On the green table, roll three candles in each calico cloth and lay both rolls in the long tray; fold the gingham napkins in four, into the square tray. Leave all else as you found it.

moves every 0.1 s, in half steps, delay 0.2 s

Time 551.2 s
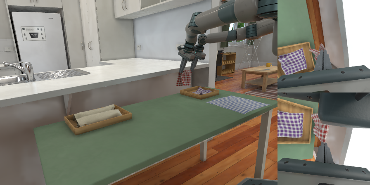C514 R607560647479592533451460577002e699488591 L580559630478592533451460577002e587476525

R488514514510500507500 L488516511510500507500
R494520505509500506500e499514496 L494522502509500506500
R497528500508500504500 L498528497508500504500
R499532498 L500532493e512522499
R502532493504500502500 L504532489
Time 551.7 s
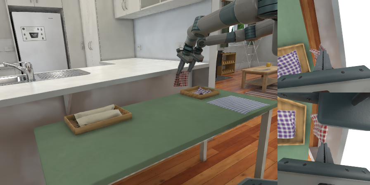C514 R604563651475588539453453575002e698490590 L578563634475589539452453575002e589480525

R508530487 L508528484
R513526478 L514524475
R517522470 L515522466
R519520466 L519518461e463506488
R522520463 L522518459e465506486
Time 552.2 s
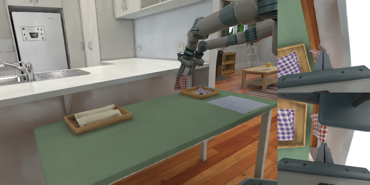C514 R605569650474587541453451574002e700493590 L579569633474588540453452574002e588481525

R522518463 L522516459e470506490
R522516463 L521516462e480500493
R522514463497500500500 L521514462e484496495
R522514463 L523514460499500498500
R524512462 L523512460
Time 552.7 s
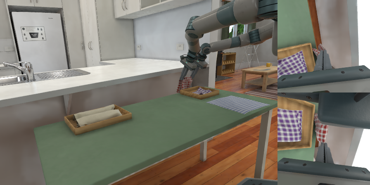C514 R609574642474587541453451573002e708496590 L583574625474588541453452574002e579479522

R523512460499500498500 L523510460
R523510460499500498500 L522510459497500500500
R523510460 L522510459
R523510460 L522510459
R525510459 L523510458
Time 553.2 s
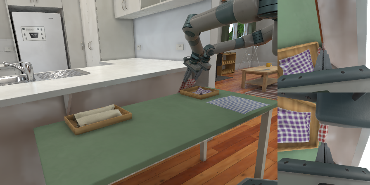C514 R614577635474588540453452574002e713498590 L588577618475588540453453574002e576477521

R526510458 L525510456e492492496
R528510457 L527510455
R527510455e522504499 L527508455
R528508457 L525510454
R523508460 L523508458
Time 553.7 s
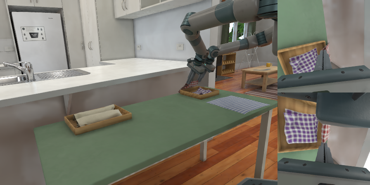C514 R619579627474588540453452574002e720500589 L593579610475588540453453574002e573475520

R521506464 L520506463
R517504472 L516504471
R512502479 L512502479
hold
R502500493 L504500492
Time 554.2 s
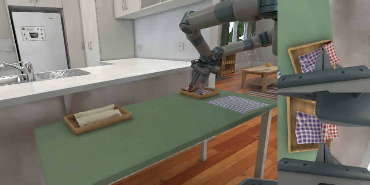C514 R624581620474588540453452574002e724501589 L598581603475588540452453574002e572474519

hold
R500498497
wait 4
L497498500
hold
hold
